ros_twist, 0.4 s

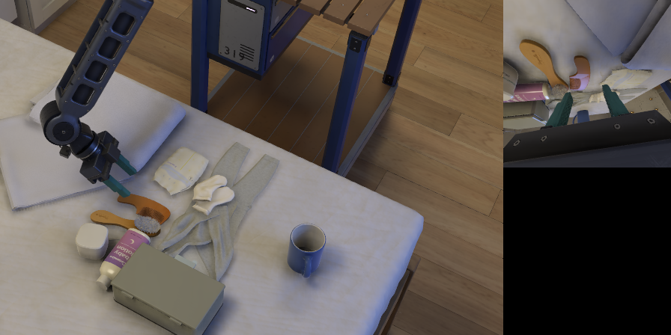R 950 -36 73, -23 57 -79, -93 -37 0, 56. Camera 1863 683 1548, -58 -26 -77, -48 87 7

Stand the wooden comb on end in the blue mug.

twist: {linear: {x: -0.001, y: -0.004, z: -0.024}, angular: {x: 0.00, y: 0.00, z: -0.07}}
gripper: {position: 0.047}
